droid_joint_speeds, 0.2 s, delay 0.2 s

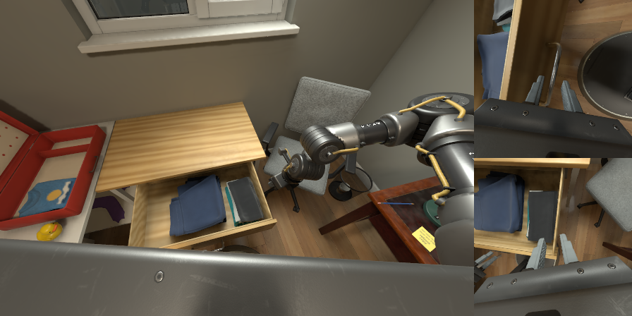R joints 86 29 -111 127 -60 -32 147, 424 -134 312, 24 22 -95, 58 -82 -5, 29. L joints -20 30 -79 106 59 -30 -53, 162 144 84, 61 -18 -77, -79 -24 -56, 35. Torso joints 829. Base. Head 3 54. Camera 123 4 890, 58 3 -81, 5 -100 0

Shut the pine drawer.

[0.00, 0.00, 0.00, 0.01, 0.00, 0.00, 0.00, 0.74, 0.11, -0.09, 0.05, -0.26, -0.19, 0.01, 0.21, 0.68, 0.000, 0.000, 0.000, 0.00, 0.00, 0.00]
